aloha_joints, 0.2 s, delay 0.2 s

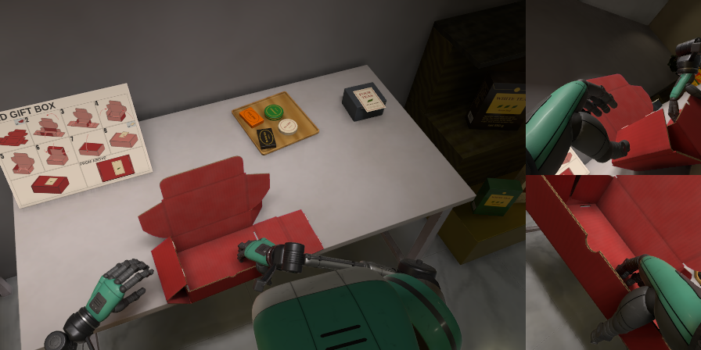R joints 28 42 -37 130 20 -81 42, 455 -116 14, 4 1 -100, 98 20 4, 92, tips 16 -8 124, 20 95 125, 4 103 124, -12 95 122, -28 96 106. L joints 33 38 -14 82 137 -72 -85, 534 163 138, 18 -86 -47, -9 47 -88, 55, tips 15 -12 124, 21 -82 126, 4 -82 125, -13 -82 122, -28 -85 109. Torso joints 190. Base. Camera -18 216 1174, 50 -37 -78, -59 -81 1
[0.579, 0.669, -0.240, 1.439, 2.399, -1.252, -1.487, 0.57, 0.015, -0.012, 0.124, 0.021, -0.082, 0.126, 0.004, -0.082, 0.125, -0.013, -0.082, 0.122, -0.028, -0.085, 0.109, 0.488, 0.727, -0.650, 2.273, 0.355, -1.405, 0.725, 0.96, 0.016, -0.008, 0.124, 0.020, 0.095, 0.125, 0.004, 0.103, 0.124, -0.012, 0.095, 0.122, -0.028, 0.096, 0.106, 0.190, 0.000, 0.000, 0.000]

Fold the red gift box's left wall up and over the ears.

[0.570, 0.463, -0.209, 1.170, 2.492, -1.466, -1.698, 0.57, 0.015, -0.012, 0.124, 0.021, -0.081, 0.126, 0.004, -0.082, 0.125, -0.013, -0.082, 0.122, -0.028, -0.084, 0.109, 0.500, 0.715, -0.661, 2.228, 0.386, -1.416, 0.705, 0.96, 0.015, -0.007, 0.125, 0.021, 0.097, 0.126, 0.004, 0.101, 0.125, -0.012, 0.095, 0.122, -0.028, 0.096, 0.107, 0.189, 0.000, 0.000, 0.000]
